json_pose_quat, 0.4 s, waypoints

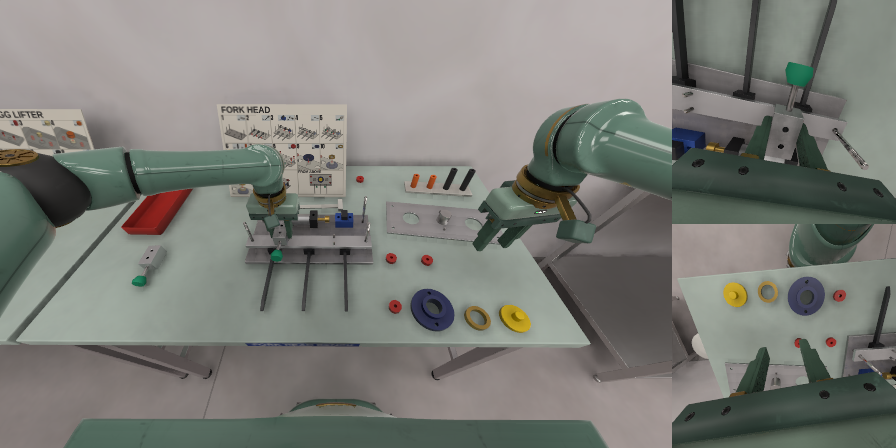R 390 -298 210, 0 0 -100, -15 99 0, 43. L 508 147 89, -2 1 -100, 1 100 1, 33. Base. Head 0 49. Camera 133 0 554, 66 0 -75, 0 -100 0
{"right": {"position": [0.390, -0.298, 0.210], "rotation": [0.001, 0.073, -0.997, -0.001], "gripper": 0.043}, "left": {"position": [0.508, 0.147, 0.089], "rotation": [0.009, -0.003, -1.000, -0.004], "gripper": 0.033}, "base": [0.000, 0.000, 0.000], "head": [0.003, 0.851]}

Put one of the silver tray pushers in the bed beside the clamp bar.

{"right": {"position": [0.389, -0.298, 0.210]}, "left": {"position": [0.509, 0.146, 0.075], "rotation": [0.007, -0.002, -1.000, -0.004], "gripper": 0.000}}
